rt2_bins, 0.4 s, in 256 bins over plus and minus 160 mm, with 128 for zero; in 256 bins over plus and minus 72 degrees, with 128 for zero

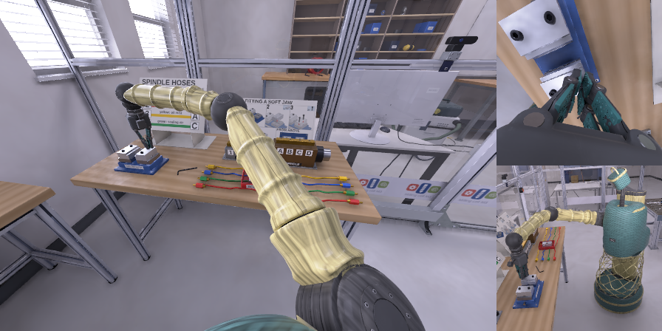R 988 -184 114, 0 0 -100, 0 -100 0, 6. Base. Head -42 34. Camera 116 -60 480, 62 -55 -56, -67 -74 0

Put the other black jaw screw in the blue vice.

0 128 128 128 128 128 54 255 128 128 128 128 128
